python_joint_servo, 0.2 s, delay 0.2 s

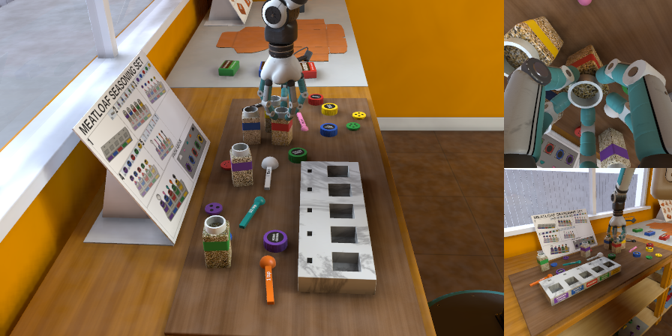R joints 32 69 76 0 35 -110, 575 -323 103, 0 0 -100, 21 98 0, 41, tips 0 -29 147, 27 -9 147, 18 25 147, -16 22 147, -27 -9 147. Torso joints 887. Base. Camera 671 837 660, -1 -85 -53, -100 4 -4
arm.servo_j([0.560, 1.202, 1.330, 0.001, 0.611, -1.918])
arm.gripper.move(0.041)
arm.move_thumb(0.000, -0.029, 0.147)
arm.move_index(0.027, -0.009, 0.147)
arm.move_middle(0.018, 0.025, 0.147)
arm.move_ring(-0.016, 0.022, 0.147)
arm.move_little(-0.027, -0.009, 0.147)
torso.move(0.887)
base.move(0.000, 0.000, 0.000)

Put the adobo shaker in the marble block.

arm.servo_j([0.557, 1.180, 1.353, 0.000, 0.609, -1.914])
arm.gripper.move(0.022)
arm.move_thumb(0.000, -0.012, 0.139)
arm.move_index(0.006, -0.002, 0.135)
arm.move_middle(0.004, 0.004, 0.135)
arm.move_ring(-0.003, 0.003, 0.135)
arm.move_little(-0.006, -0.002, 0.135)
